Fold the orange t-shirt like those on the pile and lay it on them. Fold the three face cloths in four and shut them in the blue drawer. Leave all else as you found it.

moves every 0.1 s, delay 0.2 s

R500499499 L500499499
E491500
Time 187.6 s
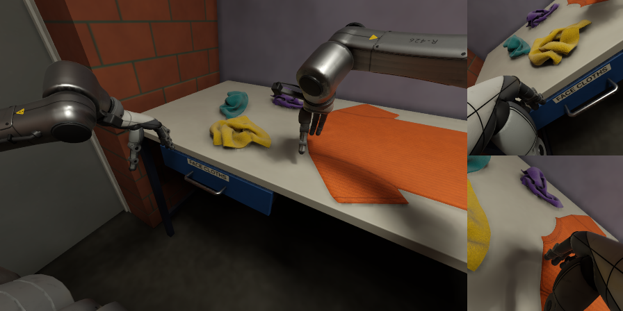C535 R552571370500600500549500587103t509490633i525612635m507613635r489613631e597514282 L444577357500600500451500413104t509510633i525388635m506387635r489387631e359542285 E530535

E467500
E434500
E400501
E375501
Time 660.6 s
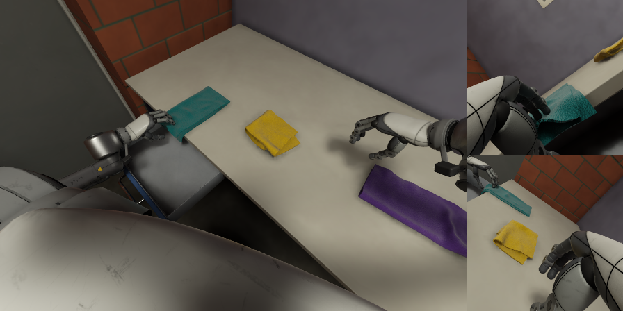C558 R590609322492599513447485583044t514520634i525581635m506581635r488582631e654542222 L433652374546577545445564446059t512487634i525412635m506412635r489411632e367601263 E522558

L504500503
L504500502
L502500501
hold
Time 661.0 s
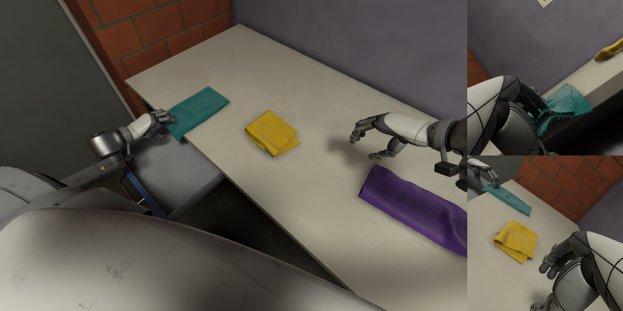C558 R590609322492599513447485583044t514520634i525581635m506581635r488582631e654542222 L434652375546577545445564446060t512487634i525411635m506411635r489410632e367601265 E522558

hold
L501499501t500498500i500502501m500502500r500502500
L502498501i500502500m500501500r500505500
L502497501t501491499i499506500m500503500r500506500
L502497501t500498500i500502500r500502500
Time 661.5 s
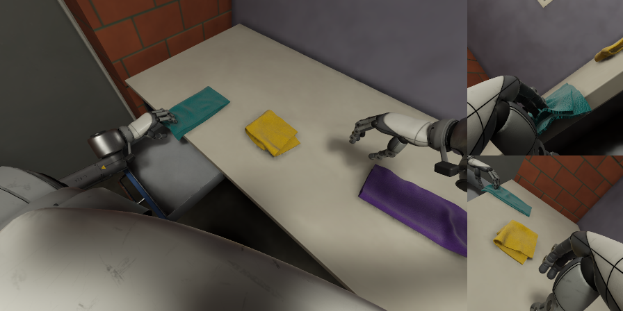C558 R590609322492599513447485583044t514520634i525581635m506581635r488582631e654542222 L435651375546577545445564446058t513486634i525412636m506412635r489412632e367601265 E522558

L502497501t501496500i500505500m500505500r500503500
L502497501t500497500i500505500m500505500r500505500
L502497501i500505500m500505500
L502497501t501496500i500505500m500505500r500506500
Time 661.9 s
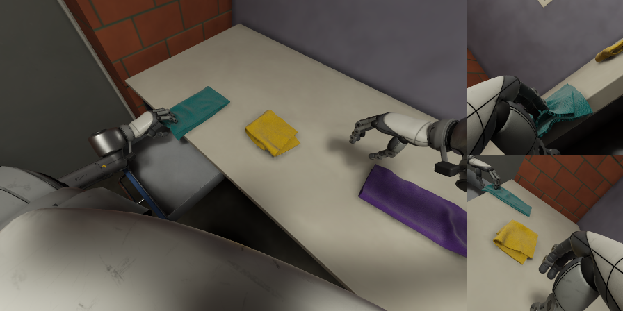C558 R590609322492599513447485583044t514520634i525581635m506581635r488582631e654542222 L435651376546577545445564446048t513481634i525417636m506416635r489417632e367601266 E522558

L502497501t501497500i500505500m500505500r500506500
L502497501t501495500i500505500m500506500r500506500
L502497501i500506500m500505500r500506500
L501497501t501496500i500506500m500505500
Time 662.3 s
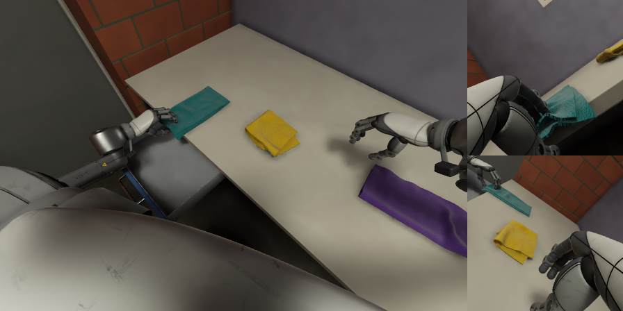C558 R590609322492599513447485583044t514520634i525581635m506581635r488582631e654542222 L436650377546577545445564446037t514476634i525423636m506422635r489425632e367601267 E522558

L501497501496500504500t501497500i500505500m500505500
L501496500492500508500t501496500i500505500m500505500r500503500
L502495500490500510500m500505500
L502495501490500510500t501496500i500505499m500505499r500503500
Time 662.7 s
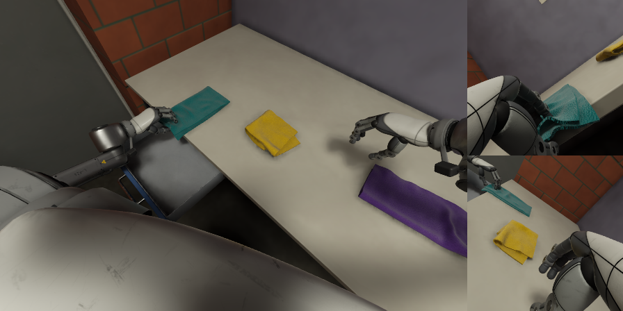C558 R590609322492599513447485583044t514520634i525581635m506581635r488582631e654542222 L437649378541582540442558443028t515472634i525428636m506428636r489429632e364595271 E522558

L502495501490500510500t501496500r500503500
L502494501491500510500i500505499m500506499r500504500
L500495500493500507500t501497500i500504500m500505500
L500495500495500505500t501497500i500504500m500505500r500503500
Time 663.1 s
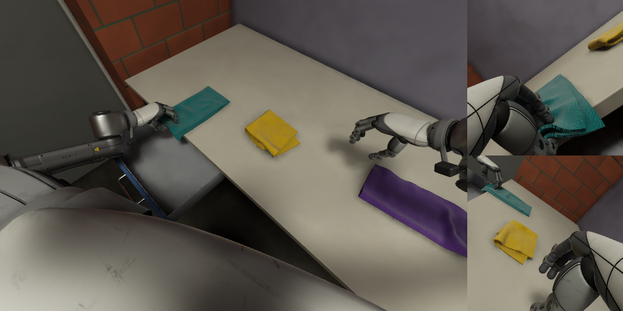C558 R590609322492599513447485583044t514520634i525581635m506581635r488582631e654542222 L437647378529592528435540436019t516467634i525432635m506432635r489433632e359578283 E522558

L501495499496500504500t501496500i500504500m500504500r500503500
L500495499497500503500i500505500m500505500r500504500
L500496500t501497500i500505500m500505500r500506500
L501496500t501496500i500505500m500505500r500506500
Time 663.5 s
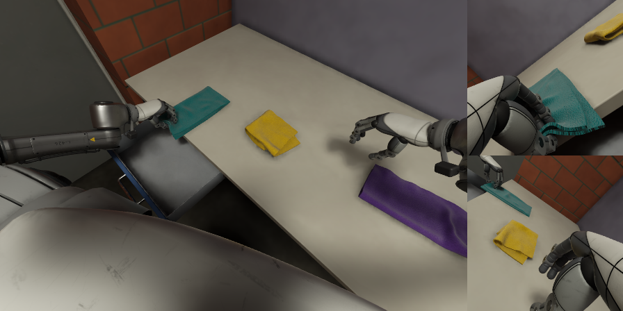C558 R590609322492599513447485583044t514520634i525581635m506581635r488582631e654542222 L437646378523595522433532433010t516463634i525437635m506437636r489437632e359569289 E522558

L501496500i500506500m500506500r500506499
Lt501496500i500506499m500506499r500506499
Lt501495500i499507499m500507499r500506500
Lt500498500i499507499m500507499
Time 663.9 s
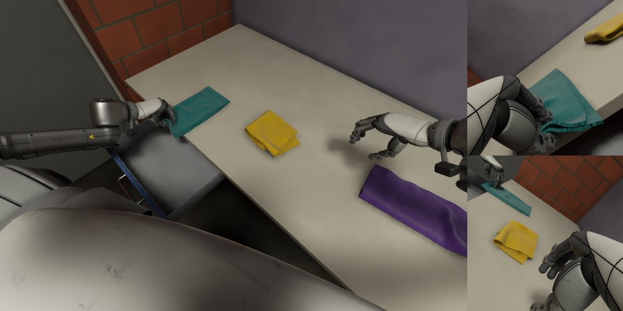C558 R590609322492599513447485583044t514520634i525581635m506581635r488582631e654542222 L437645378523595522433531433005t516463635i526442636m507442637r489446631e359568290 E522558

Lt501489497i498508498m500505498
Lt503478493i497513495m499508496
Lt504471490i496514494m499509495
Lt503472490m499510495
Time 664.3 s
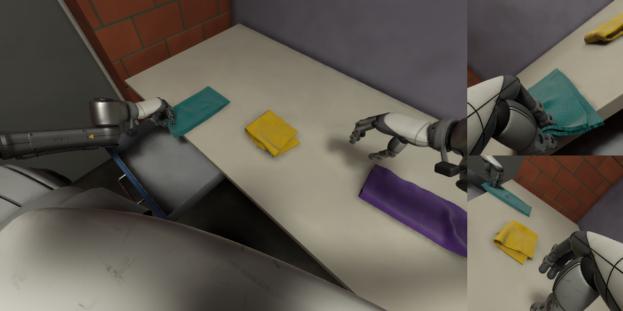C558 R590609322492599513447485583044t514520634i525581635m506581635r488582631e654542222 L437645378523595522433531433003t516463635i526444636m507444637r489449632e359568290 E522558

Lt503473490
Lt503474490
L501498499t503474490
L502494500499500501500t503474490
L504489501498500503500t503474490
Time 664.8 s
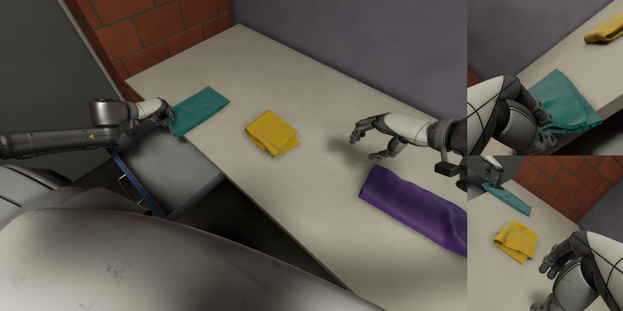C558 R590609322492599513447485583044t514520634i525581635m506581635r488582631e654542222 L437644378523595522433532433002t516462635i525444636m507444637r489449632e359568290 E522558

L506483504496500504500t503474490
L508479506495500504500t503474490
R500500499500500501500 L510478508495500505500t503474490
L512479510496500505500t503474490
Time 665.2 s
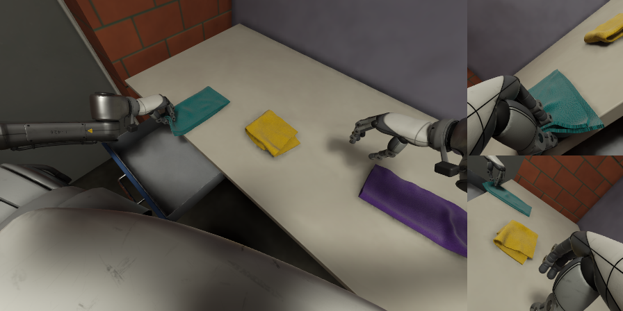C558 R590609322492599513447485583044t514520634i525581635m506581635r488582631e654542222 L439640380519597518431526432002t516462635i525444636m507444637r489449632e360556298 E522558

L512479512496500505500t503473490
L513481512495500505500t503473490
L514482513495500505500t503473490
L515484514496500505500t503473490
